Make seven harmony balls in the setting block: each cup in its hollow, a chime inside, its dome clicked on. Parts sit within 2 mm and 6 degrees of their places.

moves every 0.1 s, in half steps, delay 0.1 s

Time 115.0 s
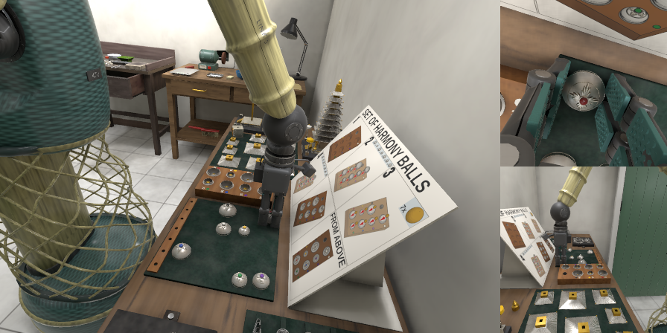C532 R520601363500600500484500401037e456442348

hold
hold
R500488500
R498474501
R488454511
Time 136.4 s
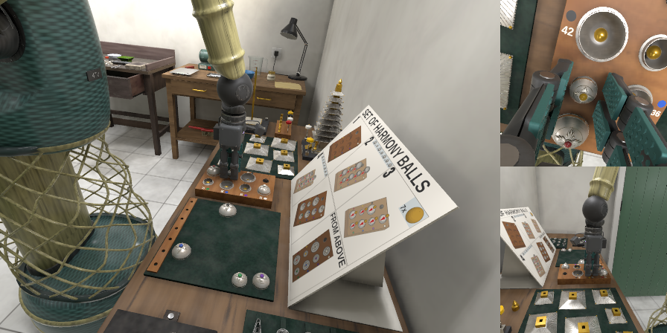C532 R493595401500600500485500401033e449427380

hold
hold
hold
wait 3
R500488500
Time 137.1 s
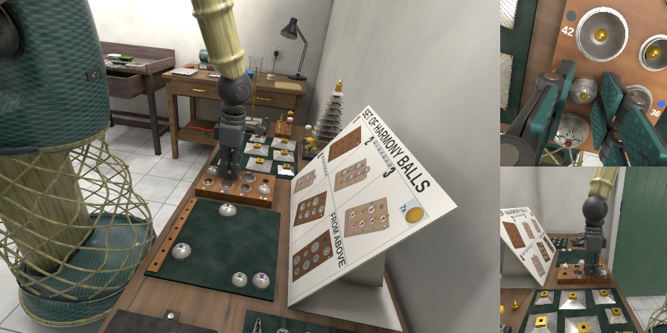C532 R493595401500600500485500401028e449427380

R500476500500500500485
R498480501
hold
R501500502
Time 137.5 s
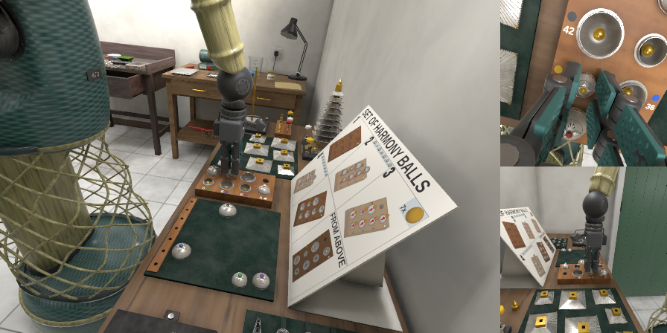C532 R493592401500600500485500401012e447425379

R501502502
R500508500
R500512500
R500510500
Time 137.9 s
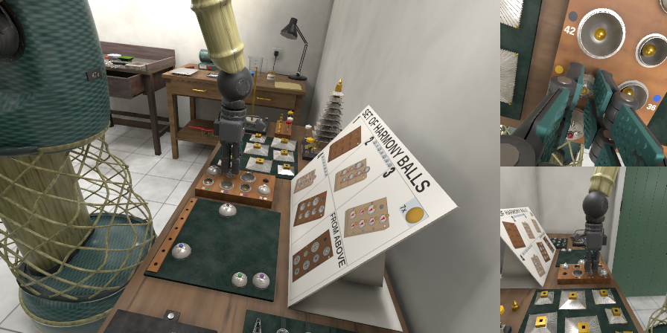C532 R493593401500600500485500401013e448425379

hold
hold
hold
R500510500
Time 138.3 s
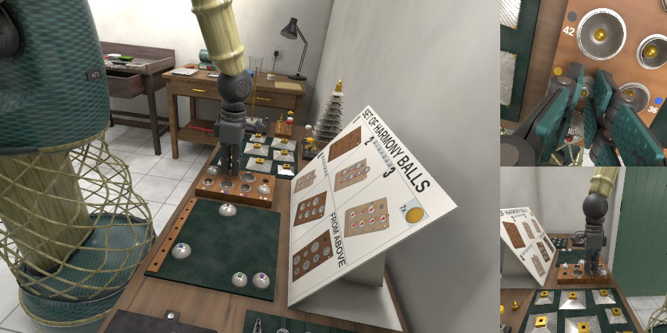C532 R493594401500600500485500401013e448426379

R500516500
R498520501
R498524501
R498524501
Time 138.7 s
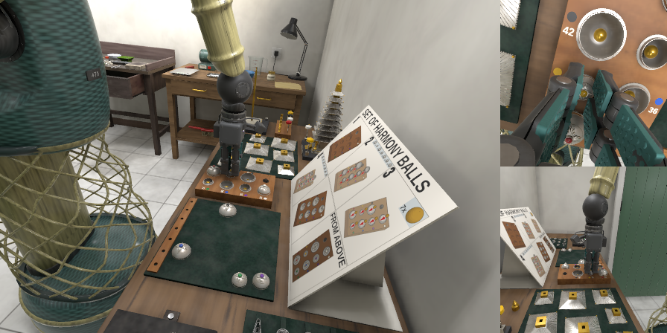C532 R493594401500600500485500401013e449426380

hold
hold
R500510500
R499496498
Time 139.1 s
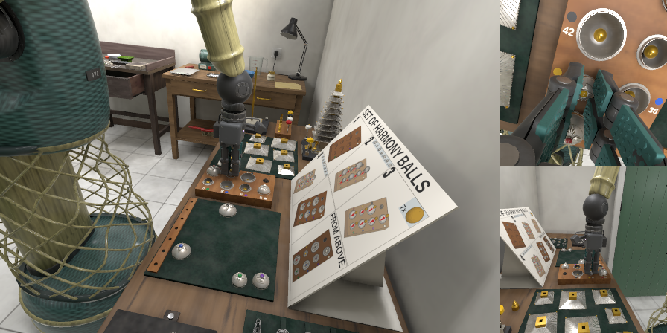C532 R493594401500600500485500401013e448426380

R500474484e483484473
R503456464500498500509e471474452
R508462433500494500500e475480431
R511484409500492500514e485496419
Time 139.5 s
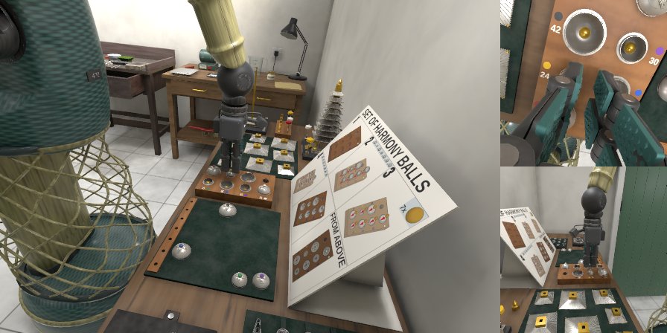C532 R494588395500600500487500401021e445423375

R515498400500494500500e489506415
R512502399500496500505e491510418
R510504400499494498500e491512423
R513508401497494499500e490516425
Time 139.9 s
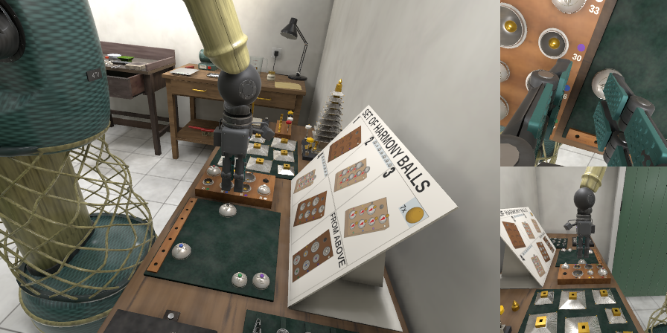C532 R497587371500600501492501400034e441424351

R514510398498496501500e488520426
R512510399498496501500e487520427
R511510402499496498500e485522428
R511512402499494498500
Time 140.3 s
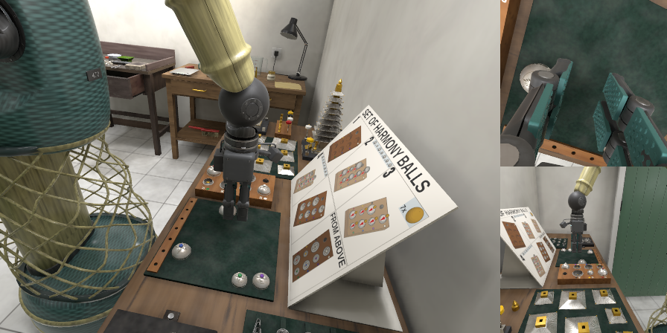C532 R499589351500600500495500400034e439428338

R512512404498494501500
R512514406498494501500
R511514418499494498500
R509512431499496498500
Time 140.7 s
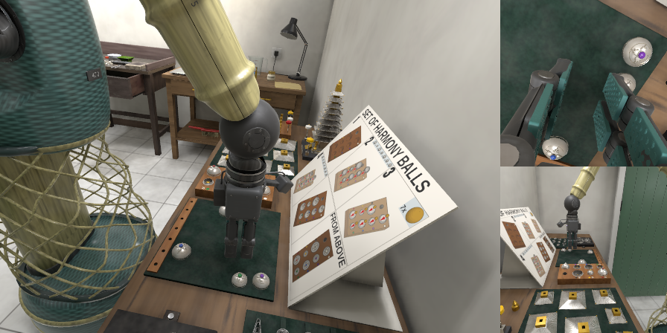C532 R502593330500600501500501400034e435434322

R505508451
R503506473498498501500
R501502490
hold
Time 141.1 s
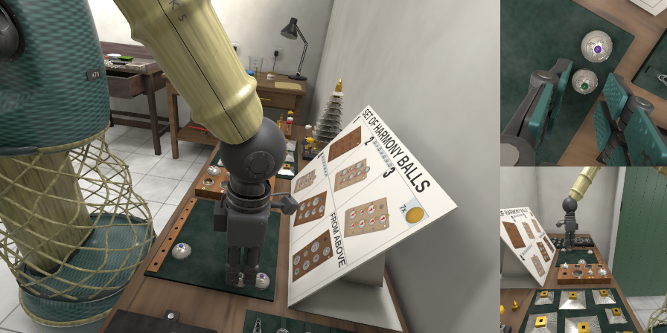C532 R503595320499600500502500400034e433438314

hold
R501498502
hold
hold
R498510501e501508493
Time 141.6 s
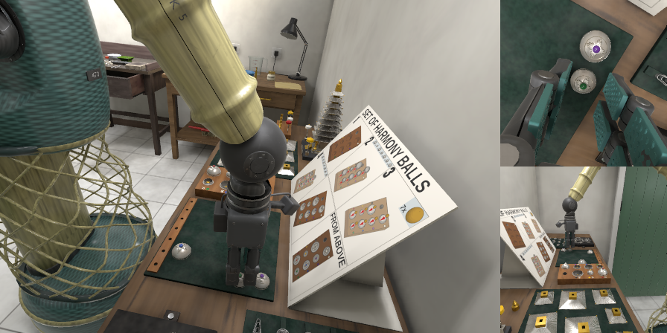C532 R503595320500600500502500400034e433438315

R498520501
R500526500
R500524500
R498518501
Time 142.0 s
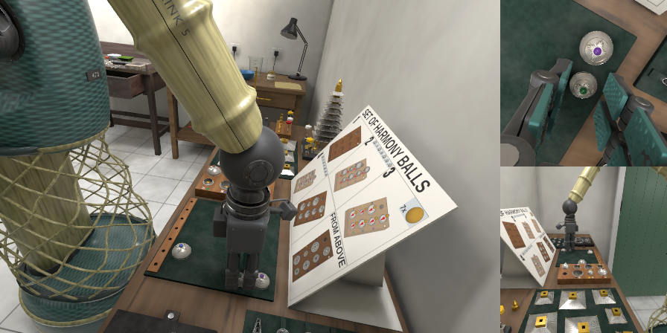C532 R503599320499600500502500400034e436442314

R498512501
hold
hold
R500500500500500500487
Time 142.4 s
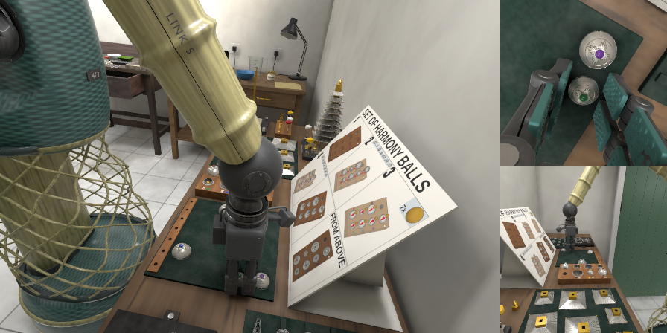C532 R503601320500600500502500400034e437443314

hold
hold
hold
hold
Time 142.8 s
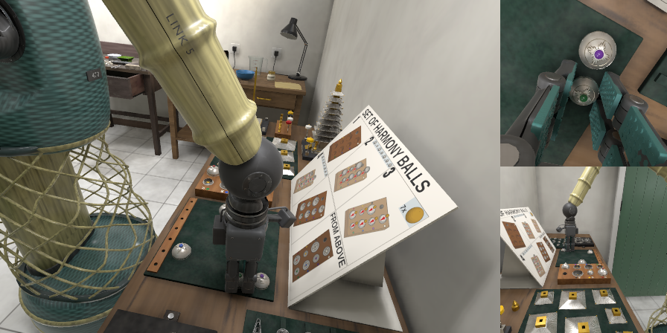C532 R503601320500600500502500400026e437443314

R501500502500500500493
R501500502500500500504
hold
hold
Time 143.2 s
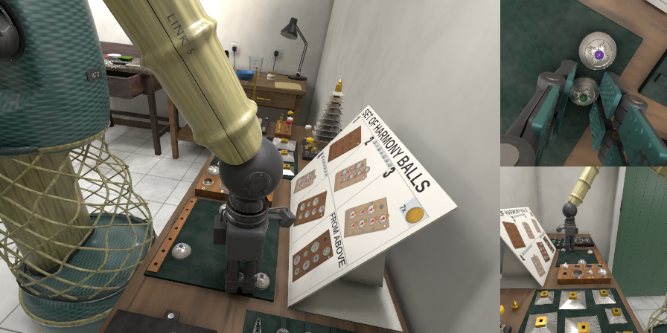C532 R503601320500600500502500400026e437443314

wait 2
R498486501
R497470504
R493450520500502500500
R487440542500504500500
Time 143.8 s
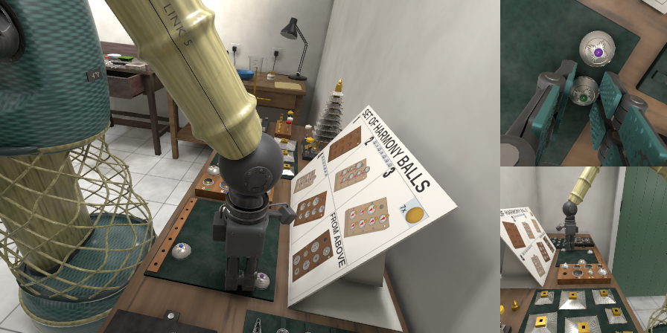C532 R503598320500600500502500400026e435441314

R476448568500506500500
R468464589500508500500
R465478597500506500500e504458569
R466486599501506502500e509466569
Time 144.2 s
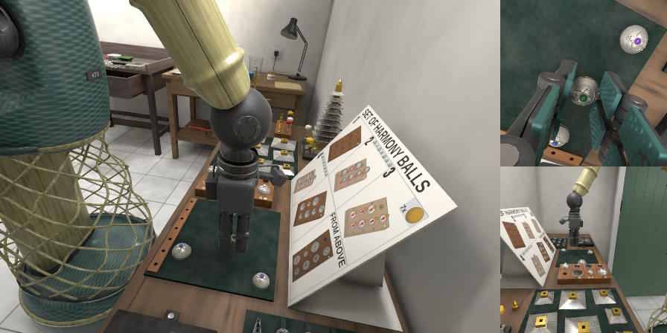C532 R497587337501600500497500400026e432427329

R464494600501506502500e513472573
R464498600500506500500e513474576
R465500602500506500500e515478579
R466502602501506502500e515482583
